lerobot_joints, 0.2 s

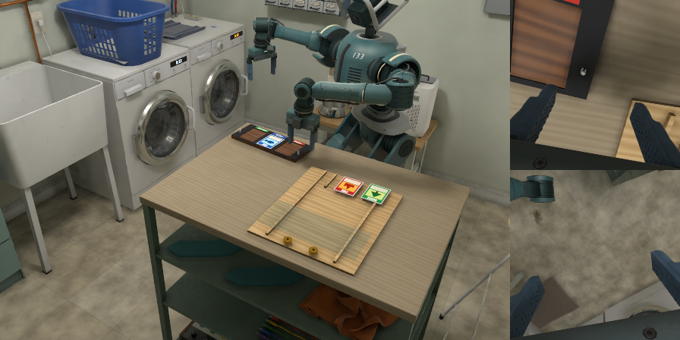R joints 97 59 -75 116 -76 107 -39, 382 -244 159, -1 1 -100, 99 16 -1, 110. L joints 107 49 -106 102 -79 85 -101, 465 229 75, 0 0 -100, -47 89 0, 76. Torso joints 312. Base. Camera 1259 1448 875, -38 -76 -53, -90 44 1
{"right_j1.pos": 97.1, "right_j2.pos": 58.7, "right_j3.pos": -74.8, "right_j4.pos": 116.5, "right_j5.pos": -76.1, "right_j6.pos": 107.0, "right_j7.pos": -38.8, "right_grip.pos": 100, "left_j1.pos": 107.5, "left_j2.pos": 48.6, "left_j3.pos": -106.5, "left_j4.pos": 101.6, "left_j5.pos": -79.3, "left_j6.pos": 84.5, "left_j7.pos": -101.5, "left_grip.pos": 69, "t1.pos": 312.1, "forward.pos": 0.0, "left.pos": 0.0, "turn_left.pos": 0.0}

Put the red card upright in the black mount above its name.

{"right_j1.pos": 97.2, "right_j2.pos": 58.6, "right_j3.pos": -74.8, "right_j4.pos": 116.4, "right_j5.pos": -76.0, "right_j6.pos": 107.1, "right_j7.pos": -38.8, "right_grip.pos": 100, "left_j1.pos": 108.9, "left_j2.pos": 58.1, "left_j3.pos": -107.5, "left_j4.pos": 103.7, "left_j5.pos": -80.9, "left_j6.pos": 86.7, "left_j7.pos": -107.4, "left_grip.pos": 69, "t1.pos": 311.8, "forward.pos": 0.0, "left.pos": 0.0, "turn_left.pos": 0.0}
